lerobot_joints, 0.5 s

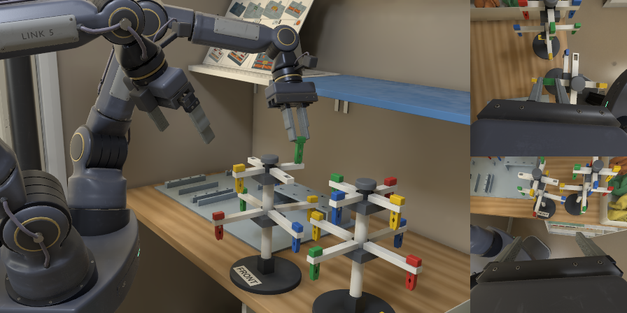R joints -26 -22 2 114 -5 66 -22, 307 -135 405, 38 41 -83, 73 -68 0, 110. L joints -45 34 -60 77 37 75 -79, 539 128 334, 18 -42 -89, -89 -45 3, 23. Torso joints 583. Base. Camera 405 -973 597, -1 96 -28, 100 1 2
{"right_j1.pos": -26.0, "right_j2.pos": -22.3, "right_j3.pos": 1.7, "right_j4.pos": 113.6, "right_j5.pos": -5.0, "right_j6.pos": 66.4, "right_j7.pos": -22.0, "right_grip.pos": 100, "left_j1.pos": -45.5, "left_j2.pos": 34.0, "left_j3.pos": -59.7, "left_j4.pos": 77.4, "left_j5.pos": 36.7, "left_j6.pos": 75.5, "left_j7.pos": -78.7, "left_grip.pos": 21, "t1.pos": 583.2, "forward.pos": 0.0, "left.pos": 0.0, "turn_left.pos": 0.0}

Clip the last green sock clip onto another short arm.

{"right_j1.pos": -26.0, "right_j2.pos": -22.3, "right_j3.pos": 1.7, "right_j4.pos": 113.6, "right_j5.pos": -5.0, "right_j6.pos": 66.4, "right_j7.pos": -22.0, "right_grip.pos": 100, "left_j1.pos": -45.1, "left_j2.pos": 34.2, "left_j3.pos": -59.3, "left_j4.pos": 79.1, "left_j5.pos": 36.9, "left_j6.pos": 73.8, "left_j7.pos": -79.7, "left_grip.pos": 13, "t1.pos": 583.2, "forward.pos": 0.1, "left.pos": -0.1, "turn_left.pos": 0.0}
